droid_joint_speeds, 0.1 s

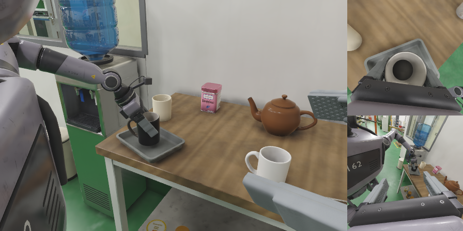R joints 66 27 -25 98 -56 87 -58, 378 -71 374, -31 91 -27, 82 40 41, 94. L joints 52 112 -74 112 -79 32 -9, 362 535 77, 56 -7 -83, -11 -99 1, 83. Torso joints 342. Camera 232 -209 488, 24 86 -44, 96 -27 -1

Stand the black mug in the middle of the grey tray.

[0.00, 0.00, 0.00, -0.01, 0.00, 0.00, 0.00, 0.00, -0.05, -0.07, -0.06, -0.05, -0.05, -0.10, 0.01, 0.28, 0.000]
